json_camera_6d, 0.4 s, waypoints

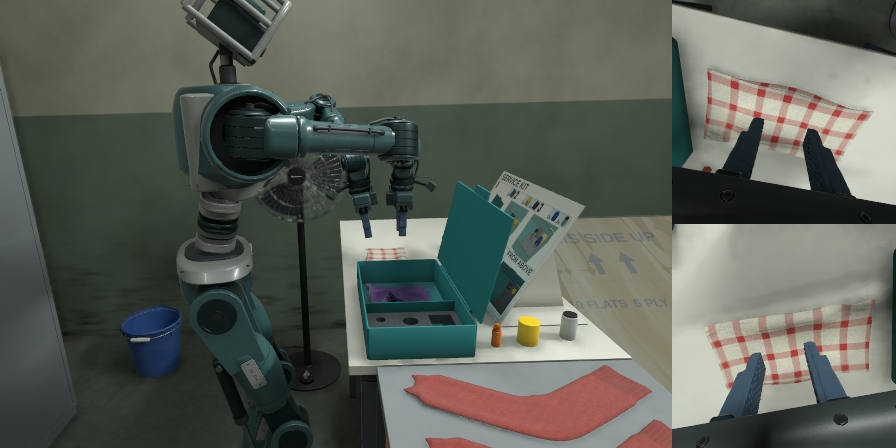R 192 16 1291, 3 95 30, 0 30 -95, 40. L 93 21 1288, 20 94 26, 1 -27 96, 41. Base. Camera 1309, -3 -96 -28
{"right": {"position": [0.192, 0.016, 1.291], "rotation": [1.000, -0.026, -0.007, 0.001, 0.300, -0.954], "gripper": 0.040}, "left": {"position": [0.093, 0.021, 1.288], "rotation": [-0.979, 0.190, 0.068, 0.014, -0.271, 0.962], "gripper": 0.041}, "base": [0.000, 0.000, 0.000]}

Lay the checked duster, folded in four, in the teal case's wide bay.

{"right": {"position": [0.202, 0.101, 1.309], "rotation": [0.998, -0.003, -0.066, -0.062, 0.304, -0.951], "gripper": 0.040}, "left": {"position": [0.099, 0.102, 1.321], "rotation": [-0.978, 0.177, 0.110, 0.059, -0.272, 0.960], "gripper": 0.041}, "base": [0.000, 0.000, 0.000]}
